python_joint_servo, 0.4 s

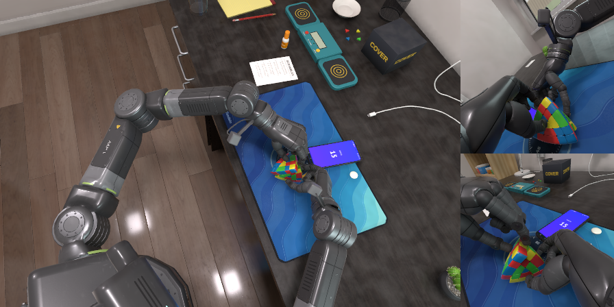R joints 119 -2 -81 47 110 -48 30, 702 204 24, -35 62 -70, 89 46 -3, 25, tips 15 18 124, 14 74 125, 7 44 68, -10 41 60, -22 40 55. L joints 119 58 -72 87 112 -53 -21, 693 230 80, 23 -33 -91, -64 66 -40, 16, tips 13 -23 125, 15 -65 125, 7 -44 74, -9 -40 66, -21 -39 59. Torso joints 26. Camera 414 0 801, 16 38 -91, 94 -33 2
right.servo_j([2.082, -0.038, -1.413, 0.824, 1.919, -0.833, 0.524])
right.gripper.move(0.025)
right.move_thumb(0.015, 0.018, 0.124)
right.move_index(0.014, 0.074, 0.125)
right.move_middle(0.007, 0.044, 0.068)
right.move_ring(-0.010, 0.041, 0.060)
right.move_little(-0.022, 0.040, 0.055)
left.servo_j([2.083, 1.015, -1.254, 1.515, 1.960, -0.917, -0.363])
left.gripper.move(0.016)
left.move_thumb(0.013, -0.023, 0.125)
left.move_index(0.015, -0.065, 0.125)
left.move_middle(0.007, -0.044, 0.074)
left.move_ring(-0.009, -0.040, 0.066)
left.move_little(-0.021, -0.039, 0.059)
torso.move(0.026)

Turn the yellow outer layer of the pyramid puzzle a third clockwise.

right.servo_j([2.079, -0.044, -1.408, 0.817, 1.924, -0.836, 0.517])
right.gripper.move(0.011)
right.move_thumb(0.016, 0.027, 0.123)
right.move_index(0.016, 0.066, 0.124)
right.move_ring(-0.010, 0.041, 0.059)
right.move_little(-0.021, 0.040, 0.055)
left.servo_j([2.075, 1.012, -1.252, 1.514, 1.967, -0.909, -0.373])
left.gripper.move(0.001)
left.move_thumb(0.017, -0.034, 0.124)
left.move_index(0.015, -0.064, 0.125)
left.move_middle(0.007, -0.043, 0.074)
